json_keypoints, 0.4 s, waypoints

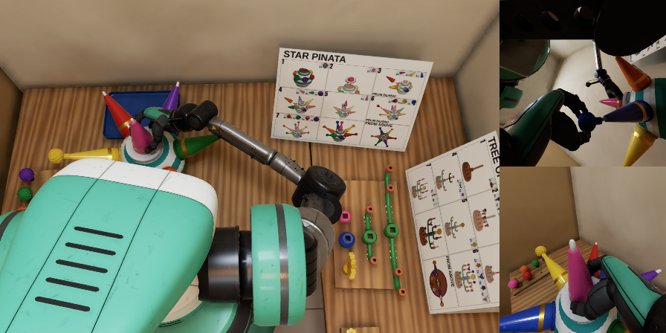R 409 118 215, -38 54 -75, 82 57 0, 48, tips 15 14 124, 24 76 125, 6 78 125, -10 43 56, -22 42 50. L 169 211 197, 99 12 11, -2 74 -67, 28, tips 11 -25 123, 23 -69 125, 5 -67 124, -10 -43 56, -22 -42 51. Base. Camera -130 -160 1312, 38 -1 -92, -2 -100 0
{"right": {"points": [454.5, 53.5, 304.9, 381.5, 98.9, 214.7, 436.7, 137.8, 214.8], "thumb": [15.2, 14.1, 124.2], "index": [24.0, 75.6, 125.2], "middle": [6.1, 77.7, 125.1], "ring": [-9.8, 42.8, 56.0], "little": [-21.9, 41.8, 50.4]}, "left": {"points": [50.4, 196.2, 184.5, 168.3, 228.9, 181.4, 169.3, 193.3, 213.3], "thumb": [10.6, -24.8, 123.5], "index": [23.4, -68.6, 125.0], "middle": [5.0, -66.8, 124.5], "ring": [-10.0, -43.0, 55.7], "little": [-22.0, -42.1, 50.6]}, "base": [0.0, 0.0, 0.000]}

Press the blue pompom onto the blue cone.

{"right": {"points": [455.3, 53.8, 300.3, 388.1, 103.6, 210.3, 431.1, 133.8, 210.3], "thumb": [13.5, 40.5, 119.1], "index": [22.5, 63.2, 122.7], "middle": [6.9, 66.4, 123.0], "ring": [-10.0, 42.6, 55.9], "little": [-21.5, 41.8, 50.3]}, "left": {"points": [51.3, 199.7, 187.1, 169.3, 226.9, 188.1, 170.2, 202.5, 209.9], "thumb": [16.9, -53.1, 113.9], "index": [22.4, -54.6, 121.0], "middle": [6.1, -52.0, 119.1], "ring": [-10.1, -43.2, 55.6], "little": [-21.5, -41.6, 51.0]}, "base": [0.3, -0.1, 0.000]}
